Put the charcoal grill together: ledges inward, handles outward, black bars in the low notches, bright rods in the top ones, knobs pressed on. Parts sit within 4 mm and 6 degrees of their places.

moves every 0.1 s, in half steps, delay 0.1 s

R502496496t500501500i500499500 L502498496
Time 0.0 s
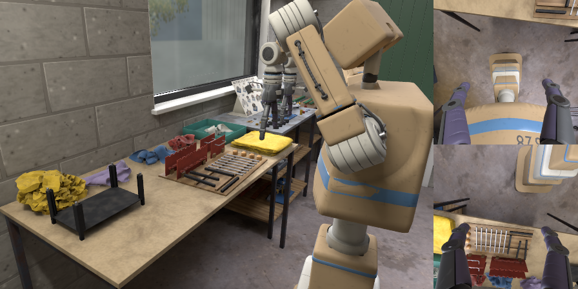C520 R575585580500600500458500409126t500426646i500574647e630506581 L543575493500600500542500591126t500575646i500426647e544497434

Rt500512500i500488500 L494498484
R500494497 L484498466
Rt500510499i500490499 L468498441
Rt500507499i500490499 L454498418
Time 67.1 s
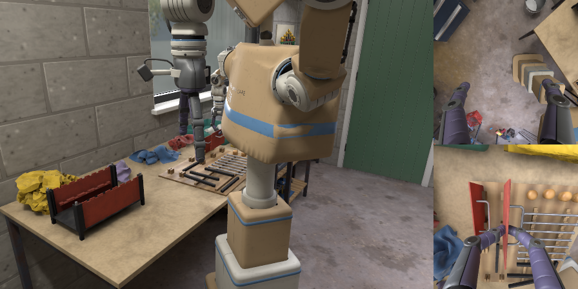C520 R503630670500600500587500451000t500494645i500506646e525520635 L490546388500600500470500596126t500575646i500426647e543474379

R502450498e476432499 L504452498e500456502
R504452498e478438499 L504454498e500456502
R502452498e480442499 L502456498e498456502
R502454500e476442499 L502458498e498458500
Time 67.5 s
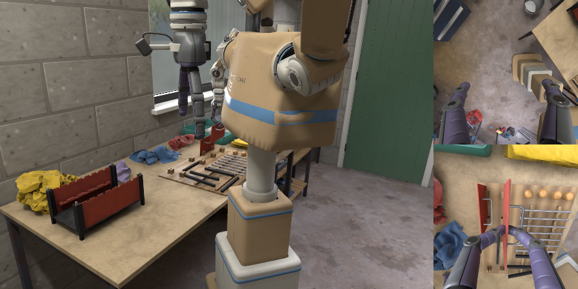C520 R503621669500600500587500451000t500494645i500506646e521506635 L490536388500600500470500596126t500575646i500426647e543465380

R502458498e472446499 L502462496e498460498
R504468498e466456501 L504472496e500466494
Re472478501
hold
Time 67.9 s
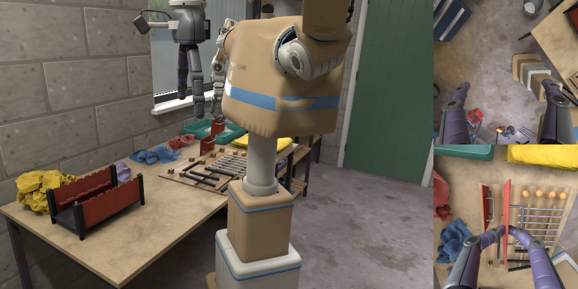C520 R503614669500600500587500451000t500494645i500506646e514498636 L490529388500600500471500596126t500575646i500426647e543459379

hold
hold
hold
R496492492502498500500t500535474i500452454
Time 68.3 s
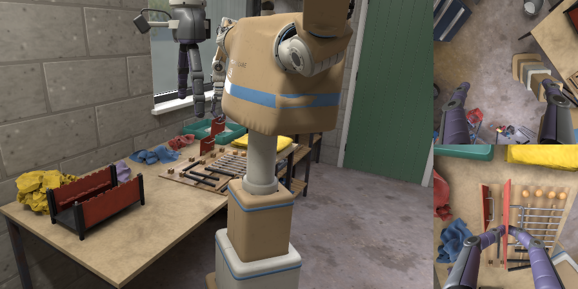C520 R503614670500600500587500451000t500494645i500506646e514498636 L490530388500600500471500596126t500575646i500426647e543459379

R490492482502496500500
R479490465500490500500 L502498498
R469488453500484500500
R456488437500478498500
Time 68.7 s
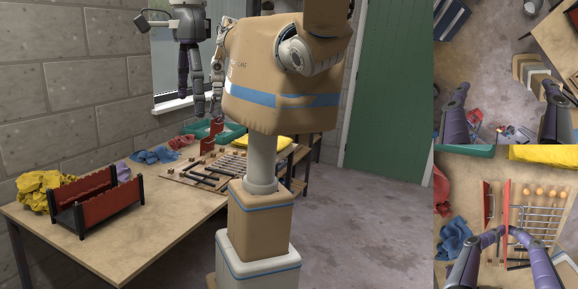C520 R499614665500600501589500455000t500494645i500506646e513495635 L490529388500600500470500596126t500575646i500426647e543459379

R444488422500474498500
R436488410500470498500
R432488406500468498500
R432488406500468498500
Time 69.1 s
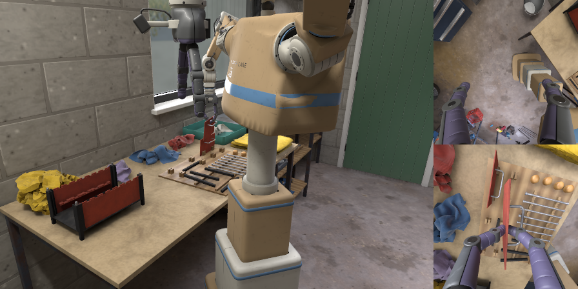C520 R487612649502600502596499473000t500494645i500506646e509492634 L490529388500600500470500596126t500575646i500426647e543459379

R434488406500468500500
R434490406500468500500
R433490404500468498500
R434488406500468498500
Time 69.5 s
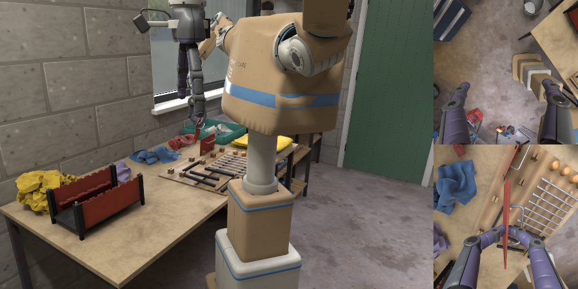C520 R473611630502600503600498496000t500494645i500506646e502497634 L490529388500600500470500596126t500575646i500426647e543459379

R432488406500468498500
R431488404500468500500
R433488404502470500500
R434488406502468498500
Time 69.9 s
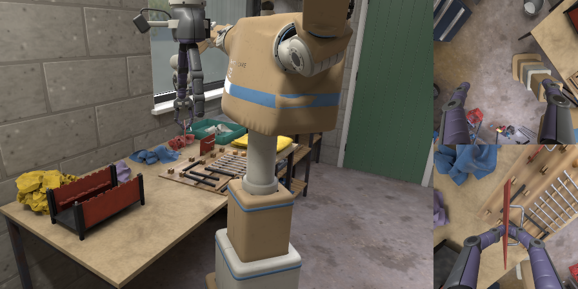C520 R458609610503600504598497519000t500494645i500506646e490510632 L490529388500600500470500596126t500575646i500426647e543459379

R434490406502468498500
R436490406502468498500e411558446
R438490406502470500500e406524435
R434486408502470500500e404502425
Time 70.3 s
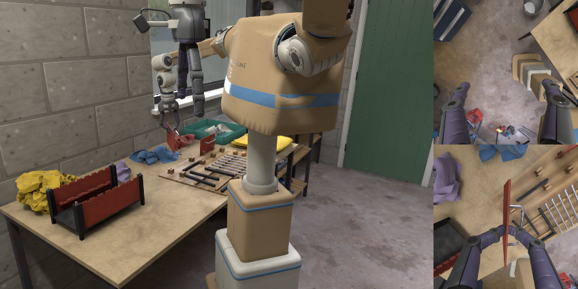C520 R444608591503600506591495541000t500494645i500506646e472522622 L490529388500600500470500596126t500575646i500426647e544459379

R434486406502468500500e408494418
R434488406502468500500e412480410
R433488404502468500500e419476400
R433486406502468500500e427468392
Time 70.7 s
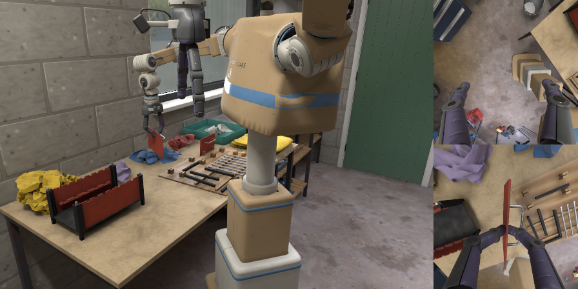C520 R430607572502600508580493560000t500494645i500506646e454519603 L490530388500600500470500596126t500575646i500426647e544459379

R436488406502468502500e437466388
R440492412502470502500e449462387
R444494420502472502500e463464389
R454498437500478502500t500534475i500452453e476482409
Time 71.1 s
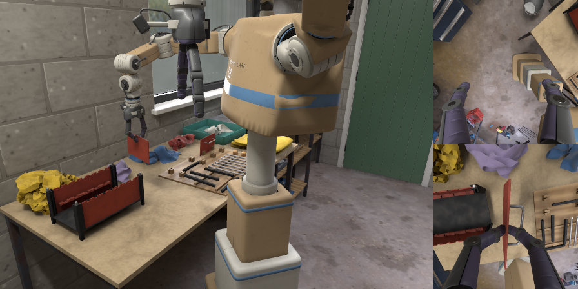C520 R416606553501599510564492576000t500494645i500506646e444511581 L490529388500600500470500596126t500575646i500426647e544459379

R467502453500484502500e488500432
R481504471500490502500
R490504484500494502500
hold
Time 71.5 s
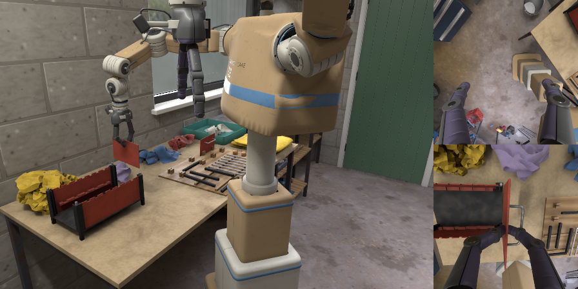C520 R409608544499599511556492582000t500494645i500506646e442512571 L490530388500600500471500596126t500575646i500426647e544459378

hold
hold
hold
hold
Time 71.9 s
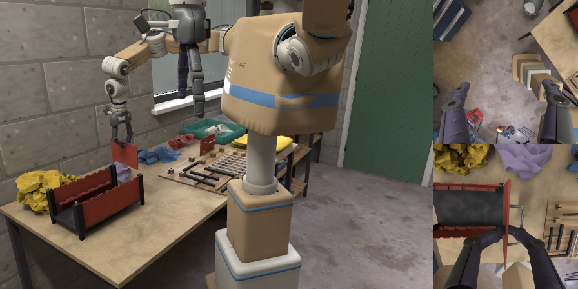C520 R409608544499599510556492583000t500494645i500506646e442512571 L490529388500600500470500596126t500575646i500426647e544459378

R504496504
hold
hold
hold
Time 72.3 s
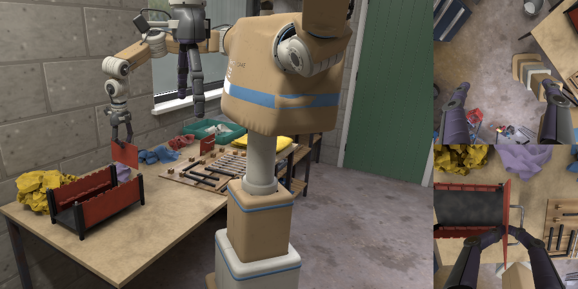C520 R409608544499599510556492583000t500494645i500506646e442512571 L490530388500600500470500596126t500575646i500426647e544459378

R504502500502500500500
R506512500502498500500
R506514500
R504510500
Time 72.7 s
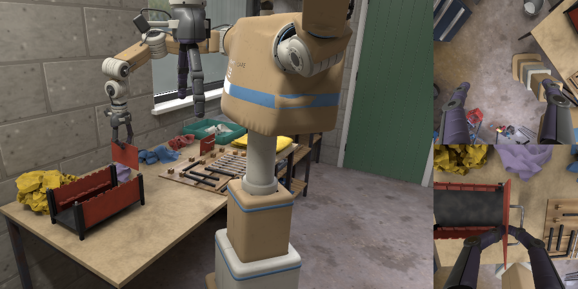C520 R409610544499599511555491583000t500494645i500506646e442513570 L490530388500600500470500596126t500575646i500426647e544459378

R502504500
hold
hold
hold
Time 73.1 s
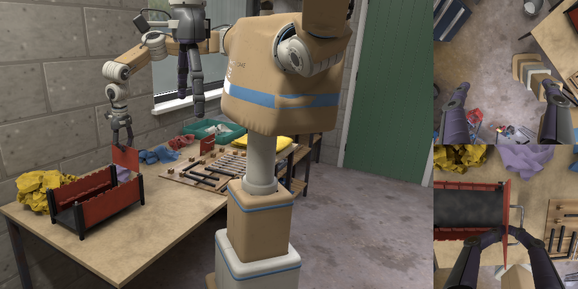C520 R409612544499599511555491583000t500494645i500506646e442514570 L490529388500600500470500596126t500575646i500426647e544459378

hold
R504498500
R504502500502502500500
R504504500
R506502500
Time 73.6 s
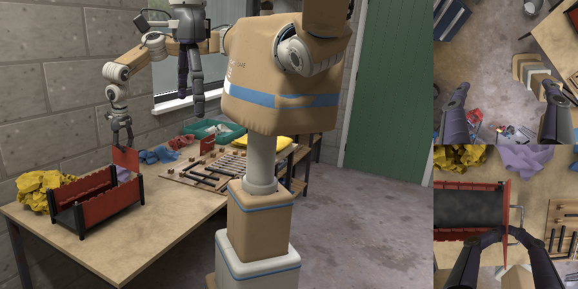C520 R409613544499599512556491583000t500494645i500506646e442515569 L490529388500600500470500596126t500575646i500426647e544459378

R504500502498500500500
R502500502498500498500
R500500504498500496500i500452452
R500500504496500496500
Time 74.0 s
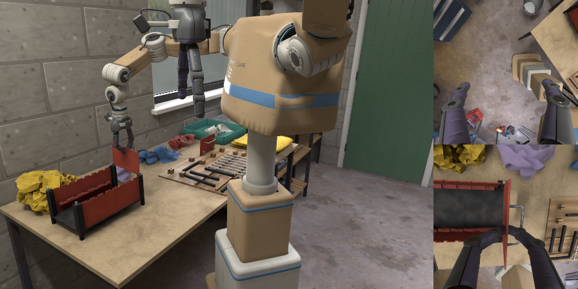C520 R409614544500599511555491583000t500494645i500506646e442516568 L490529388500600500470500596126t500575646i500426647e544459378

R498500504496500496500
R500502504496500496500
R500502502
R502502502498500498500
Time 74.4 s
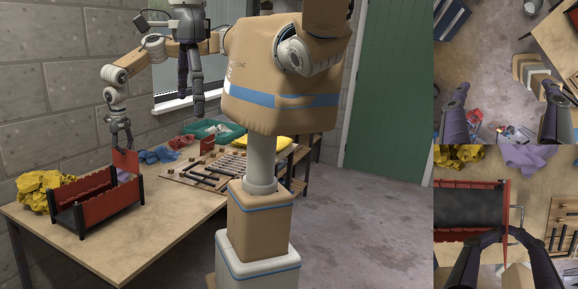C520 R409616544503600509555491583000t500494645i500506646e442517568 L490530388500600500470500596126t500575646i500426647e544459378

R502502502
R502504502
hold
hold
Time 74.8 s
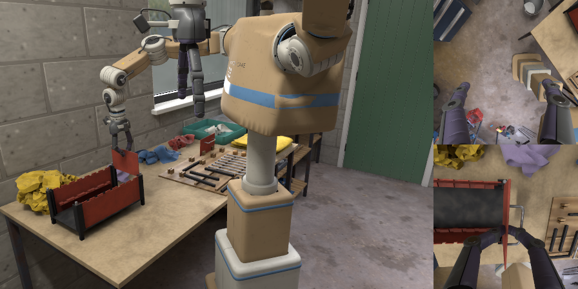C520 R408617544504600508555491583000t500494645i500506646e442518567 L490530388500600500470500596126t500575646i500426647e544459378

R504494500500500500500
hold
hold
R504500502
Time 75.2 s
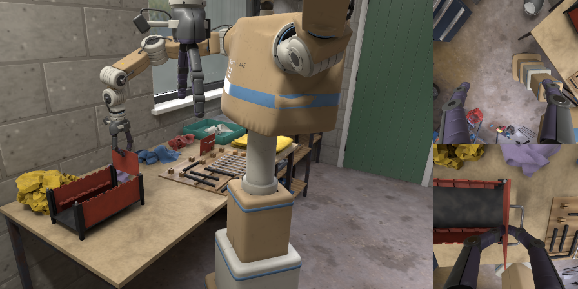C520 R408617544504600508555491583000t500494645i500506646e442518567 L490530388500600500470500596126t500575646i500426647e544459378

R504508502
R504514502
R504514500
R504514500
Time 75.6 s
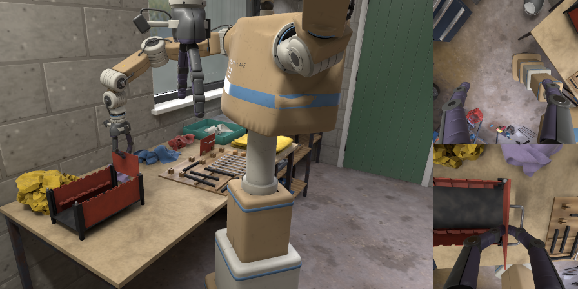C520 R409620544504600508555491583000t500494645i500506646e442520566 L490530388500600500470500596126t500575646i500426647e544459378

R502514500
R504516502
R504518502
R504518502
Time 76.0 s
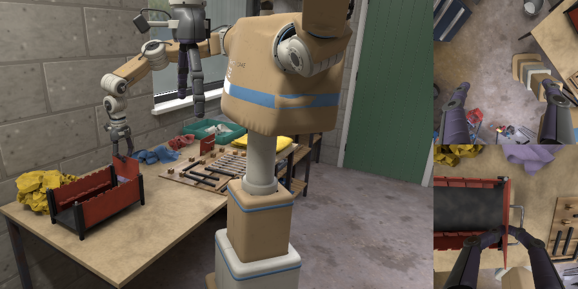C520 R409625544504600508555491583000t500494645i500506646e443524564 L490530388500600500470500596126t500575646i500426647e544459378

R504520500
R504522500
R502522500
R504522502
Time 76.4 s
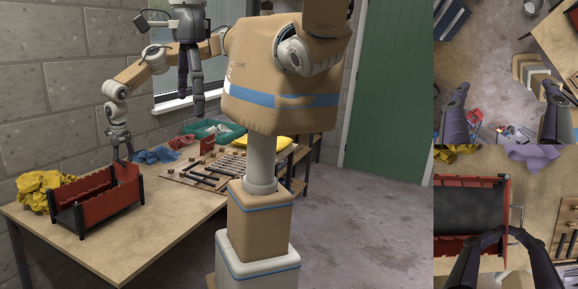C520 R409630544504600508555491583000t500494645i500506646e444528561 L490530388500600500470500596126t500575646i500426647e544459378

R504520502
R504522502
R502522502
R504522500
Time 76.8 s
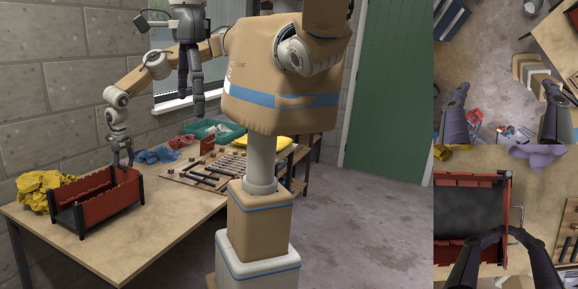C520 R408636544504600508555491583000t500494645i500506646e445532558 L490529388500600500470500596126t500575646i500426647e544459378

R504518500
R504510502
Rt500534476i500452451
R504496502
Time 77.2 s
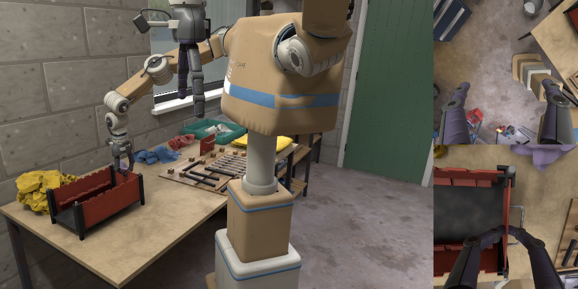C520 R408639544504600508555491583000t500494645i500506646e447536556 L490530388500600500470500596126t500575646i500426647e544459378

hold
R504498502t500527483i500459466
Rt500510496i500483492
R506500502t500499500i500501500
Rt500497500i500503500
R506498502t500495500i500504500
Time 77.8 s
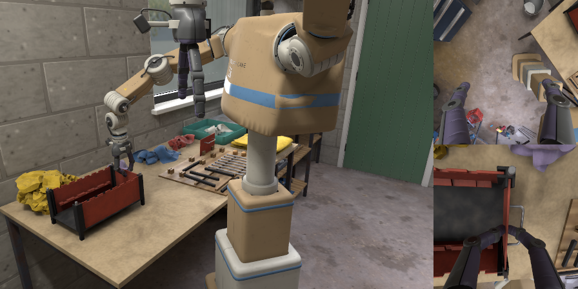C520 R408639544504600508555491583000t500492645i500508646e447536555 L490530388500600500470500596126t500575646i500426647e544459378

R504490502t500493500i500506500
R504480502
R506472502i500503500
R504462502
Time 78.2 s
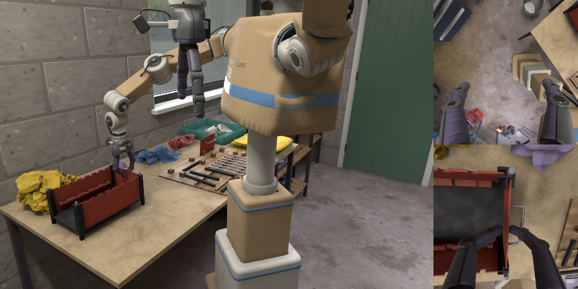C520 R408637544504600508555491583012t500485645i500514646e445533558 L490530388500600500470500596126t500575646i500426647e544459378

R504450502
R504440504
R506444502
R504456502
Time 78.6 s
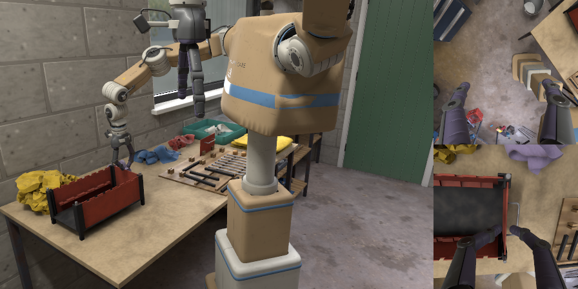C520 R408627544503600508555491583013t500485645i500514646e443525564 L490530388500600500470500596126t500575646i500426647e544459378

R504476502
R504490502500500498500
hold
hold
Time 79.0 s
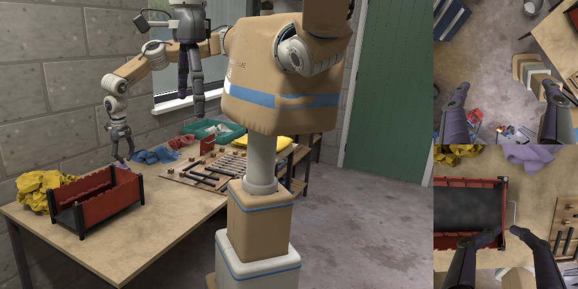C520 R409623544504600508555491583013t500485645i500514646e443523565 L490530388500600500470500596126t500575646i500426647e544459378

B499499499
B495496489
B488490473
B482486462
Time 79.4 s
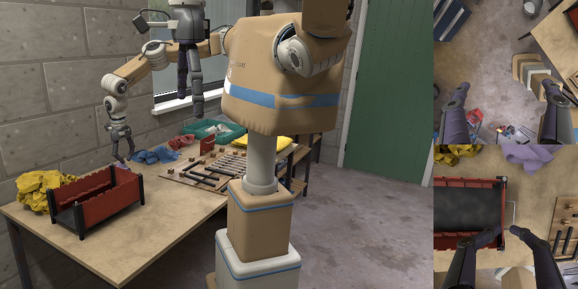C520 R410624548505600508557490582013t500485645i500514646e447523570 L488530389500600500473500596126t500575646i500426647e542459381

B482486463
B488490475
hold
hold
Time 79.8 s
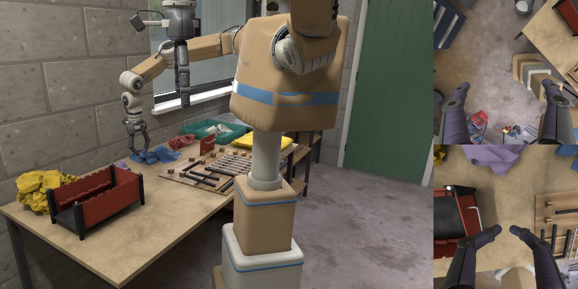C520 R421624567505600507564492577013t500485645i500514646e456523582 L485529404500600499481501598126t500575646i500426647e536459387

hold
hold
hold
hold
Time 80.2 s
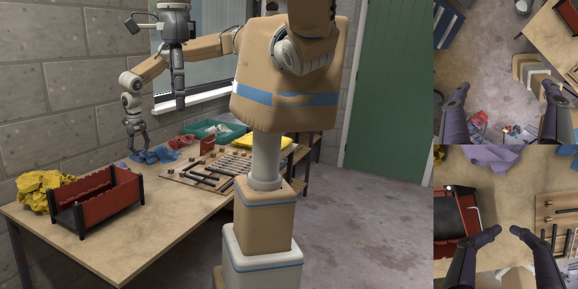C520 R419624565505600508564491577013t500485645i500514646e456523582 L483530401500600500481500598126t500575646i500426647e537459386

hold
hold
hold
hold
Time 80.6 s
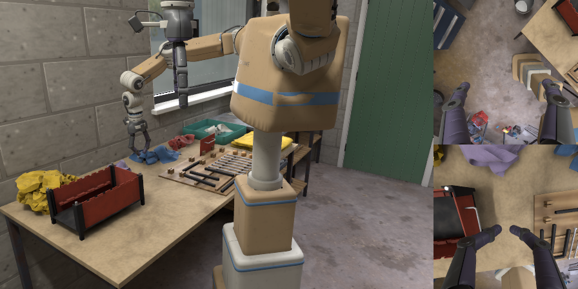C520 R420624566505600507564491577013t500485645i500514646e456523582 L484529402500600500481500598126t500575646i500426647e536459386

R508498527500508500500
R513500557498516502500
R519502589498526502500
R523504610498532502500
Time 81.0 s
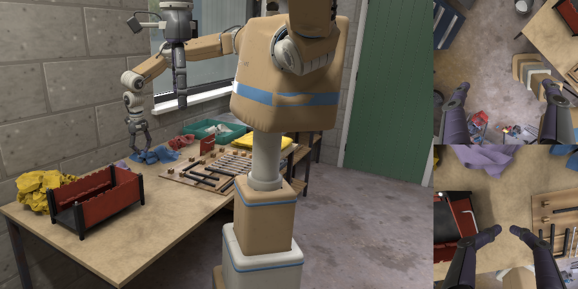C520 R421624573505600507569492572013t500485645i500514646e458523592 L484530401500600500481500598126t500575646i500426647e537459386

R528504618498534500500
R532506620498536500500
R535506612498534502500
R541504611500534502500
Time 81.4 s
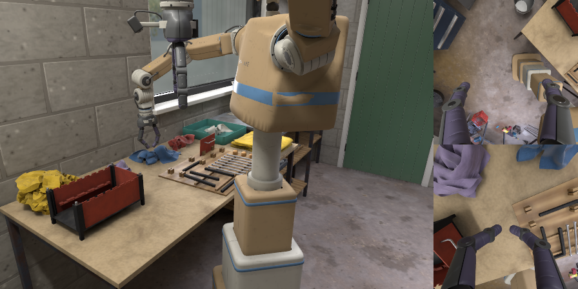C520 R426626597506600504585493552013t500485645i500514646e465523610 L484529402500600500481500598126t500575646i500426647e536459386

R545502609500534502500
R551504610500536502500
R555504608498536502500
R559506606498536502500
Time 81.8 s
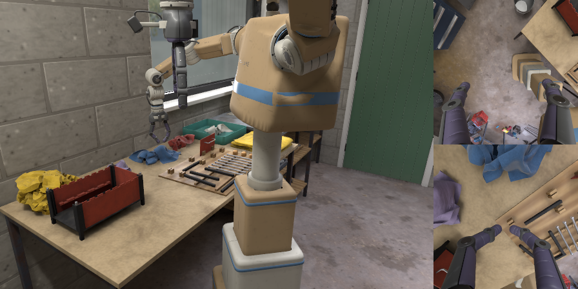C520 R435627620505600502595494530013t500485645i500514646e476522624 L484529402500600500481500598126t500575646i500426647e536459386

R563504603500536502500
R566504599500536502500
R572504595500536504500
R578504592500534504500
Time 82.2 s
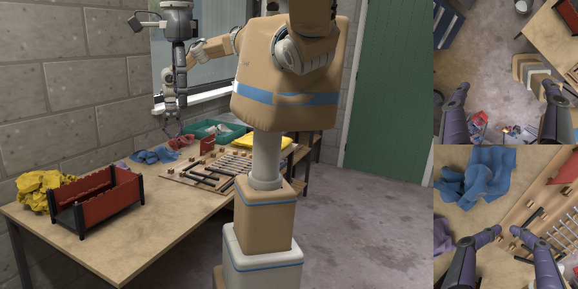C520 R448629641504600500600496504013t500485645i500514646e488522634 L484529402500600500481500598126t500575646i500426647e536459386

R582504590500534502500
R583504586502536502500
R587504583502536502500
R591502579500536502500
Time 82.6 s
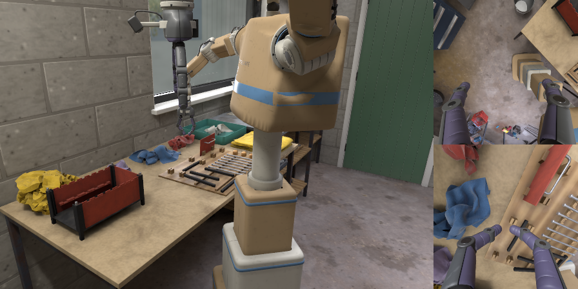C520 R465630660502600500598498479013t500485645i500514646e499521640 L484529402500600500481500598126t500575646i500426647e536459386

R592502573500534504500
R592504569502534504500
R577514558502528502500
R553520538500518502500
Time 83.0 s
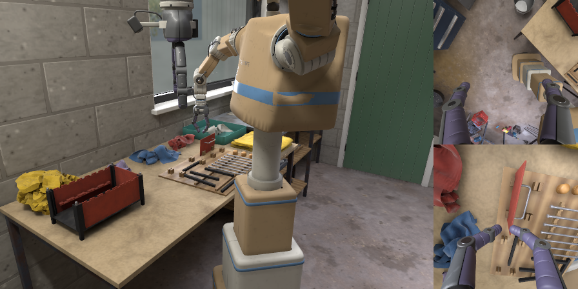C520 R483632675500600500590500456013t500485645i500514646e506520643 L484529402500600500481500598126t500575646i500426647e536459386

R528516518500510500500
R512504505
hold
hold
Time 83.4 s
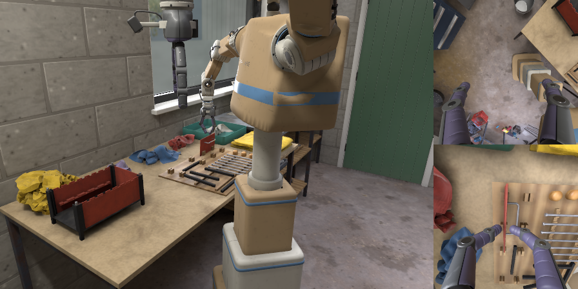C520 R488635679501600500587499450013t500485645i500514646e506523642 L484529402500600500481500598126t500575646i500426647e536459387

hold
hold
R500498498
R500498496
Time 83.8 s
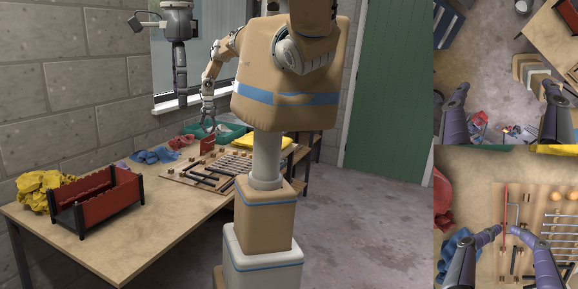C520 R488635679501600500587499450013t500485645i500514646e506523642 L484529402500600500481500598126t500575646i500426647e536459387

hold
hold
hold
R502514500500500502500
R500534500
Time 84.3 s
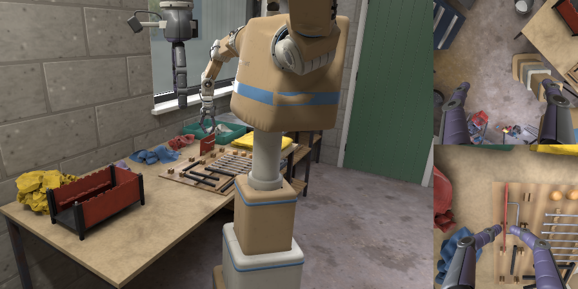C520 R487635679500600500587500450013t500485645i500514646e506524642 L484529402500600500481500598126t500575646i500426647e536459387

R500544498
R502538498
R504520498
R504506498
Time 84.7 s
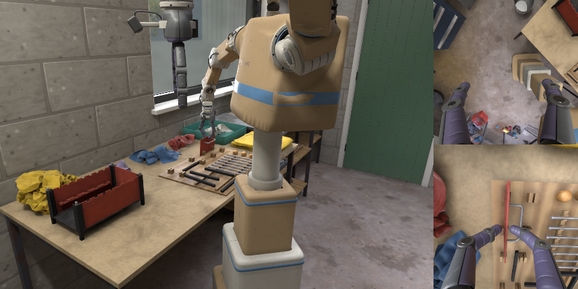C520 R487644679500600499587500450013t500485645i500514646e504533639 L484529402500600500481500598126t500575646i500426647e536459387

hold
hold
Rt500504500i500496500
R502498500
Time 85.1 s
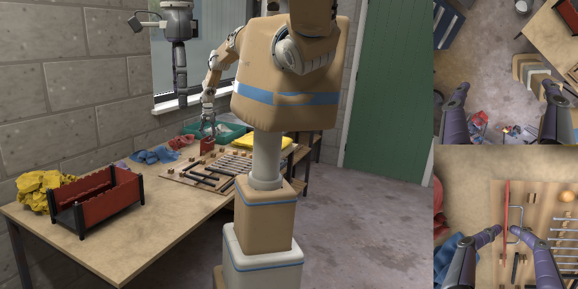C520 R487644678500600500587500450011t500486645i500514646e504533639 L484529402500600500481500598126t500575646i500426647e536459386

R502500498i500496500
R502500498t500504500i500495500
R502500498
Rt500503501i500495500
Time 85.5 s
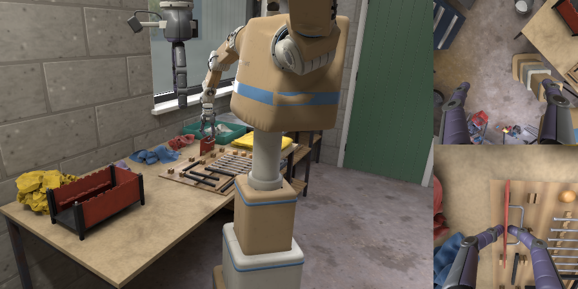C520 R487645679500600500587500450001t500491645i500509647e504534638 L484529402500600500481500598126t500575646i500426647e536459387

Rt500499500i500499499
R502494498t500514493i500478488
Rt500528482i500461471
R502490500t500536472i500453456
R502476500t500535473i500454457
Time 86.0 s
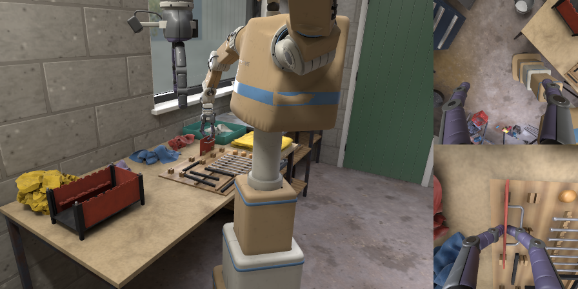C520 R487645678500600500587500450000t500493645i500505645e504534639 L484529402500600500481500598126t500575646i500426647e536459387

R502460500i500453457
R504454498
R504456498
R504468498
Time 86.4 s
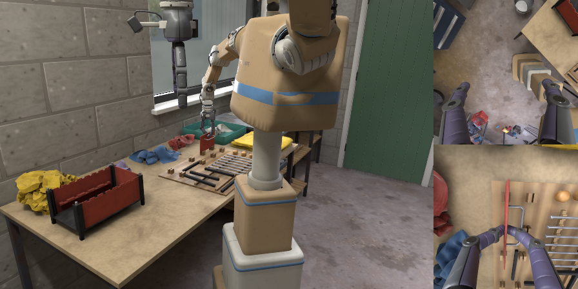C520 R487639678500600500587500450000t500493644i500506645e506525642 L484529402500600500481500598126t500575646i500426647e536459386

hold
R502494498
hold
hold
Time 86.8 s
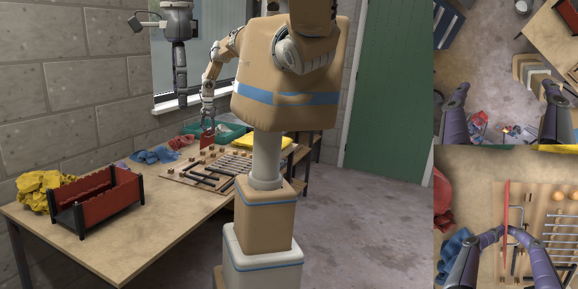C520 R487636679500600500587500450000t500494644i500506645e506524642 L484529402500600500481500598126t500575646i500426647e536459386

R502490498
R502484498
R502480498
R504480498
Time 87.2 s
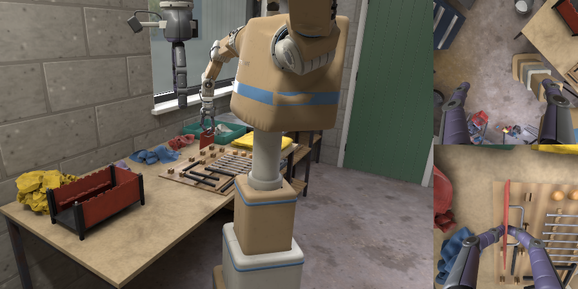C520 R487635678500600500587500450000t500494644i500506645e507522643 L484529402500600500481500598126t500575646i500426647e536459386

R504480498
R504484498
R504488500
hold
